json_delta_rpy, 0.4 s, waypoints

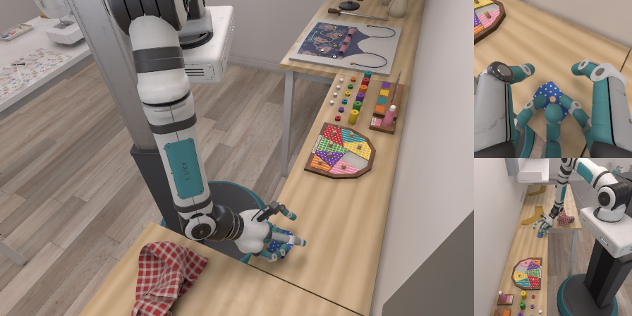R 325 -397 29, 72 20 -67, -36 -71 -61, 51, tips 0 -59 146, 57 -18 147, 12 16 147, 13 -17 93, -19 -6 146. Base. Camera 298 -751 714, -12 67 -73, 99 10 -8

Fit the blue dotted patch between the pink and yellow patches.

{"arm": {"position": {"x": 0.3, "y": 0.5, "z": -4.4}, "rotation": {"roll": 0.0, "pitch": 0.0, "yaw": -0.1}, "index": {"index_x": -0.7, "index_y": -0.5, "index_z": 0.2}, "middle": {"middle_x": -1.5, "middle_y": -2.6, "middle_z": 0.0}, "ring": {"ring_x": 0.0, "ring_y": 0.1, "ring_z": -0.1}, "little": {"little_x": 3.0, "little_y": 1.0, "little_z": 0.0}}, "base": {"forward": -0.2, "left": 0.0, "turn_left": 0.0}}
